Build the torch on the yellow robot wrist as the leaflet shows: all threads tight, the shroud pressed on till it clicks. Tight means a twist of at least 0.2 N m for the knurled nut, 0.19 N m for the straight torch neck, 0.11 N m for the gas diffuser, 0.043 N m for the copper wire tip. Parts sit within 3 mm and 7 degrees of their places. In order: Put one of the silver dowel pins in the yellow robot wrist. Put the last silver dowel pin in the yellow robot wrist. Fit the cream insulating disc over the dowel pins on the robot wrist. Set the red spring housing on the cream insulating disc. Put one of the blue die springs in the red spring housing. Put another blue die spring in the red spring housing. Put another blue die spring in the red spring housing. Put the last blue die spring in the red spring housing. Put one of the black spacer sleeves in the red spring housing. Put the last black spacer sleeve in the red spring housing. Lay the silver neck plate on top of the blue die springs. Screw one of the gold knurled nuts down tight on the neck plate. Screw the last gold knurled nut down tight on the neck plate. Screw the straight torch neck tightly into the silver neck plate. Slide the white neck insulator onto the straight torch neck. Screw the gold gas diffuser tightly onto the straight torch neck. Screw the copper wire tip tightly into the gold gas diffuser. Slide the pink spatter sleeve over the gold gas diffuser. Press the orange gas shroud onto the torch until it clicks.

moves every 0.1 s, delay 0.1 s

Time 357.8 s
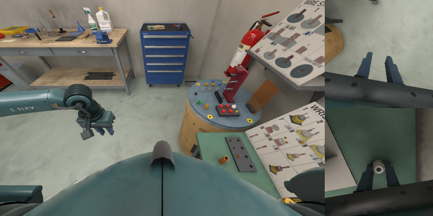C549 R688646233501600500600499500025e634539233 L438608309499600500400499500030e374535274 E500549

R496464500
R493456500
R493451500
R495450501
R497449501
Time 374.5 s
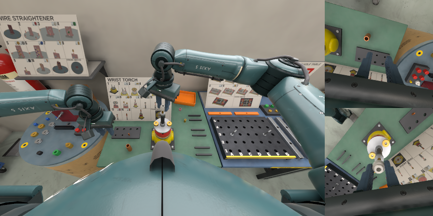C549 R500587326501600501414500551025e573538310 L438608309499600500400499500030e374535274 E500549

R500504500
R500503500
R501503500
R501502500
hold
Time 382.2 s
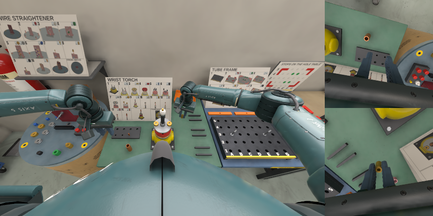C549 R530633350501600502406501534014e585559302 L438608309499600500400499500030e374535274 E500549

R484468487499482500500
R484468487499482500500
R484468487499481500500
R484468487500481500500
R484468487500482500500
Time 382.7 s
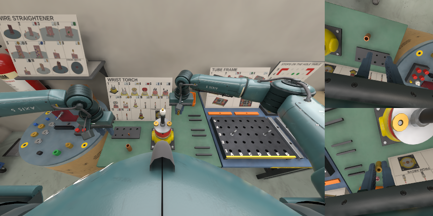C549 R521615343501600501400501499014e585550305 L438608309499600500400499500030e374535274 E500549

R484468487499482500500
R484467487499481500500
R485468487500481499500
R485468487500482499500
R484468487500482500500
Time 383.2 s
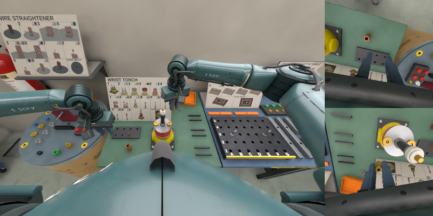C549 R513597336501600501407502463014e582542307 L438608309499600500400499500030e374535274 E500549

R483470486500482500500
R481472485499482500500
R480474484499482500500
R481478484500484500500
R489488490500491500500
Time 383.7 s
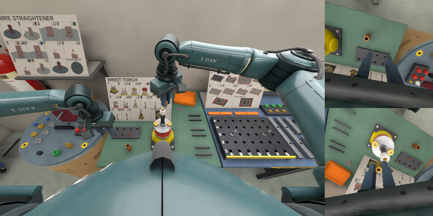C549 R502581327501600501425501434014e576534309 L438608309499600500400499500030e374535274 E500549

hold
R500500501
R500500501500500500500
R499501500
R499507500
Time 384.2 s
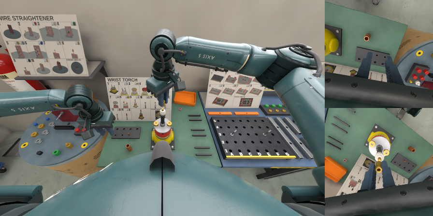C549 R500579326501600501428501430014e573532310 L438608309499600500400499500030e374535274 E500549

R499513501500500501500
R499511501
R500506500
R500504500
R500505500
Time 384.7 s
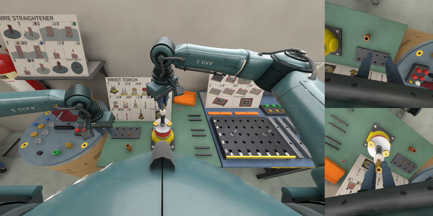C549 R500584326500600501428501430014e573534310 L438608309499600500400499500030e374535274 E500549

R500505500
R500504500
R500504500
R500504500
R501503500
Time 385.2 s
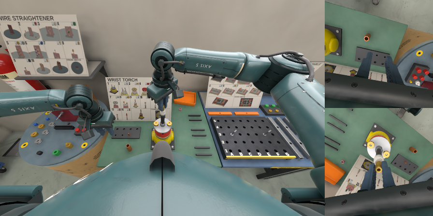C549 R500586326500600501428501430014e574536310 L438608309499600500400499500030e374535274 E500549

R500503500
hold
hold
R501503500500523500500
R501503500500546500500
R500503500500554501500
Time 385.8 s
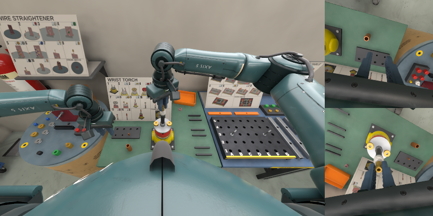C549 R500587326500600501414501449014e574536310 L438609309499600500400499500030e374535274 E500549

R500503500499554501500
R500503500499554501500
R500503500499555500500
R500503500500555500500e501499500
R501503500500554501500
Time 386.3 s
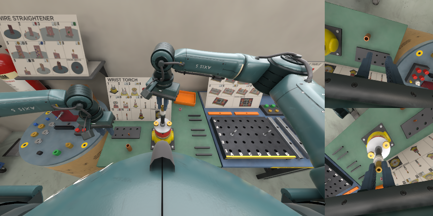C549 R500587326500600501412500548014e573537310 L438608309499600500400499500030e374535274 E500549

R501503500499554501500
R500503500499555500500
R500503500500555500500
R501503500500554500500
R501503500499554501500
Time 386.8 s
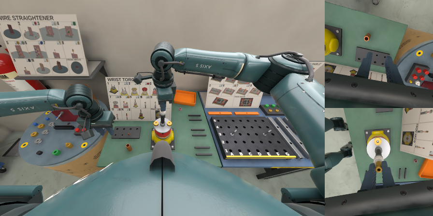C549 R500586326500600501496499600014e573536310 L438608309499600500400499500030e374535274 E500549

R500503500499555501500
R500503500500555500500
R500503500500554500500
R501503500500554500500
R501503500499555501500
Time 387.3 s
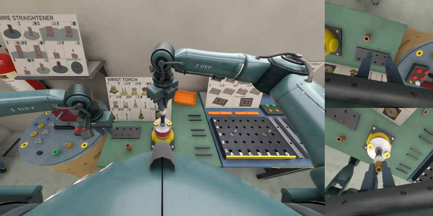C549 R500586326500600501583499555014e574536310 L438608309499600500400499500030e374535274 E500549

R500503500499555501500e501499500
R500503500499554500500
R500503500499554500500
R501503500500555500500
R501503500500555500500
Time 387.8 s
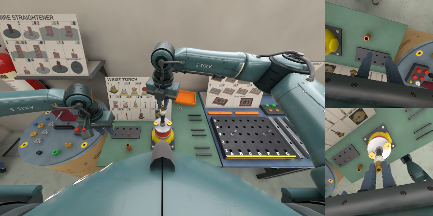C549 R500586326500600501590501457014e574536310 L438608309499600500400499500030e374535274 E500549

R500503500499554501500
R500503500499554501500
R501503500499551500500
R500503500500532500500
R500503500500511500500
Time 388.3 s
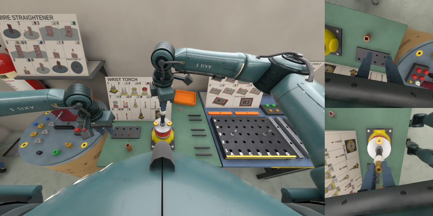C549 R500586326500600501516501401014e574536310 L438608309499600500400499500030e374535274 E500549

hold
hold
R501503500500500500510
R501503500500500500508
hold
hold
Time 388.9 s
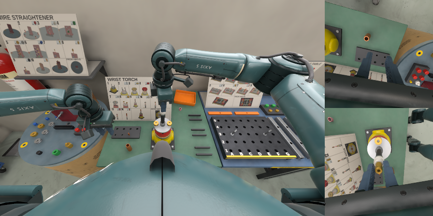C549 R500587326500600501512501401022e574536310 L438608309499600500400499500030e374535274 E500549

R500500500500489500500
R500500500500467499500
R500500500500453499500
R499499500500449500500
R500499500500448500500
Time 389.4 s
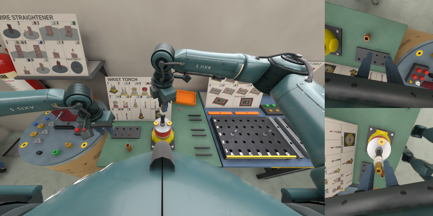C549 R500587326500600501552500415022e574536310 L438608309499600500400499500030e374535274 E500549

R500500500501447500500
R500500500501448500500
R500500500500448499500
R500500500500448499500
R500500500500448500500
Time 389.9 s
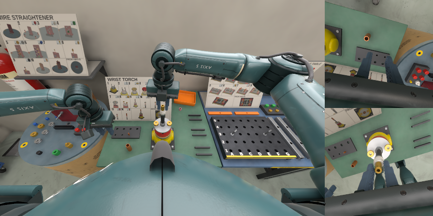C549 R500587326500600501600500498022e574536310 L438608309499600500400499500030e374535274 E500549

R500500500500448500500
R500500500501448500500
R500500500501448500500
R500499500500448500500
R500499500500448499500
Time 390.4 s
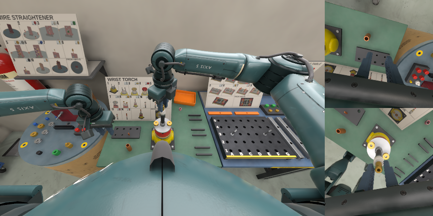C549 R500587326500600501556499583022e574536310 L438608309499600500400499500030e374535274 E500549

R500500500500448499500
R500500500500448500500
R500500500500448500500
R500500500501448500500
R500500500501448500500
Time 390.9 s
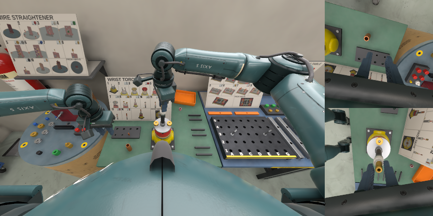C549 R500586326500600501461499592022e574536310 L438608309499600500400499500030e374535274 E500549

R500500500500448499500
R500500500500448499500
R500500500500448500500
R500499500500448500500
R500499500500448499500
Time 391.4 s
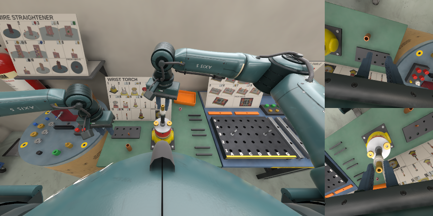C549 R500586326500600501401500517022e574536310 L438608309499600500400499500030e374535274 E500549

R500500500501448499500
R500500500500460500500
R500500500500481500500
hold
hold
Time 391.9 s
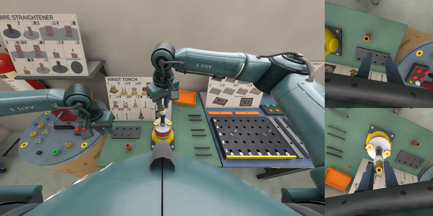C549 R500586326500600501417500444022e574536310 L438608309499600500400499500030e374535274 E500549

R500500500500500500478
hold
hold
hold
hold
hold
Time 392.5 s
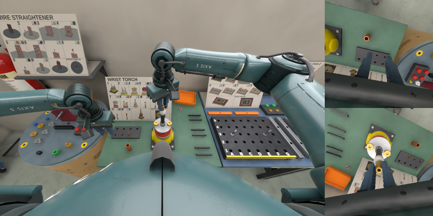C549 R500586326500600501417500444014e574536310 L438608309499600500400499500030e374535274 E500549

hold
hold
R500500501500512500500
R500500501500533500500e500497501
R500500500500548500500
R500500500500552501500
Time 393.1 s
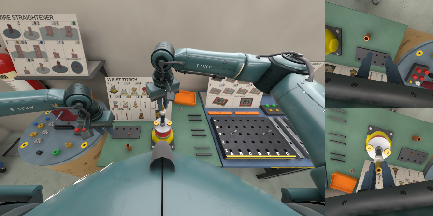C549 R500586326500600501407500464014e574536310 L438608309499600500400499500030e374535274 E500549

R500500501500552501500
R500500501500552501500
R501500501500552501500
R501500501500552501500
R501500500500552501500
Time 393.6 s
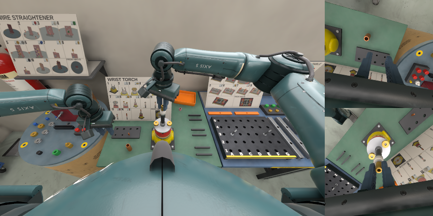C549 R500586326500600501419500559014e574536310 L438608309499600500400499500030e374535274 E500549

R501500500500552501500
R501500500500553501500
R501500500500552501500
R501500500500552501500
R501500500500552500500
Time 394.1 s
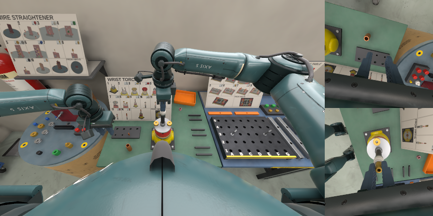C549 R500586326500600501506499600014e574536310 L438608309499600500400499500030e374535274 E500549

R501500500500552500500
R501500500500552500500e501497500
R501500500499552501500
R501500500499552501500
R501500500500552500500
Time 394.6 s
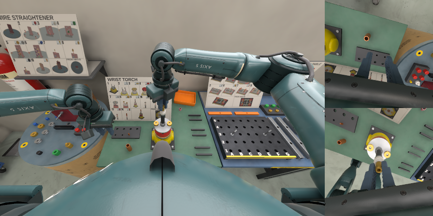C549 R500587326500600501587500549014e574536310 L438608309499600500400499500030e374535274 E500549

R500500500500552500500
R500500500499553500500
R500500500500552501500
R500501500500552501500
R500501500500552501500
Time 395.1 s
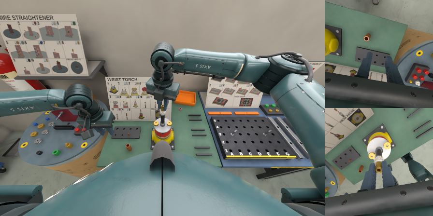C549 R500587326500600501588500453014e574536310 L438608309499600500400499500030e374535274 E500549

R500501500500552501500
R500501500499552501500
R500501500500540501500
R500501500500519501500
hold
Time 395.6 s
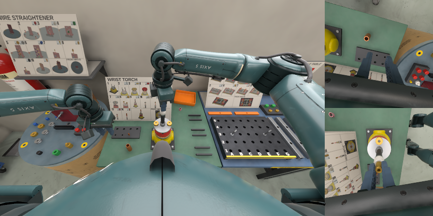C549 R500587326500600501516501401014e574537310 L438608309499600500400499500030e374535274 E500549

hold
R500500500500500500510
R500500500500500500508
hold
hold
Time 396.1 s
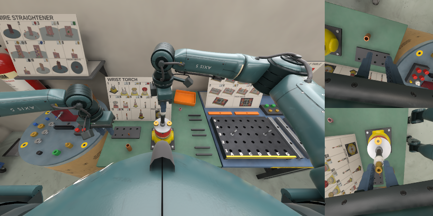C549 R500587326500600501511501401022e574537310 L438608309499600500400499500030e374535274 E500549

R500500500500496500500
R500500500500478500500
R500500500500458500500
R500500500500449500500
R500500500501448500500
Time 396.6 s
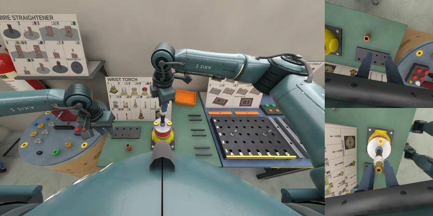C549 R500587326500600501543501410022e574537310 L438608309499600500400499500030e374535274 E500549

R500500500501448500500
R500500500501448499500
R500500500500448499500
R500500500500448499500
R500500500500448500500
